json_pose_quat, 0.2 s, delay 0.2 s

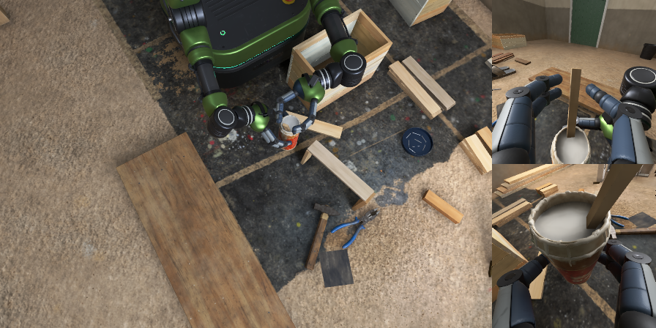R 553 -135 206, 64 58 -50, 67 -74 0, 56, tips 0 -37 144, 12 36 147, -12 38 146. L 573 -169 354, 42 -90 -14, -91 -42 -1, 35, tips 0 26 145, 12 -25 147, -12 -26 147. Camera 847 -480 1233, -26 16 -95, 53 85 0
{"right": {"position": [0.553, -0.135, 0.206], "rotation": [0.181, -0.808, -0.310, -0.466], "gripper": 0.056, "thumb": [0.000, -0.037, 0.144], "index": [0.012, 0.036, 0.147], "middle": [-0.012, 0.038, 0.146]}, "left": {"position": [0.573, -0.169, 0.354], "rotation": [0.350, 0.635, -0.406, 0.555], "gripper": 0.035, "thumb": [0.000, 0.026, 0.145], "index": [0.012, -0.025, 0.147], "middle": [-0.012, -0.026, 0.147]}}

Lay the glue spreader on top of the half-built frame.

{"right": {"position": [0.552, -0.135, 0.207], "gripper": 0.042, "thumb": [0.000, -0.002, 0.133], "index": [0.012, 0.006, 0.138], "middle": [-0.012, 0.008, 0.139]}, "left": {"gripper": 0.020, "thumb": [0.000, 0.018, 0.146], "index": [0.012, -0.016, 0.147], "middle": [-0.012, -0.017, 0.147]}}
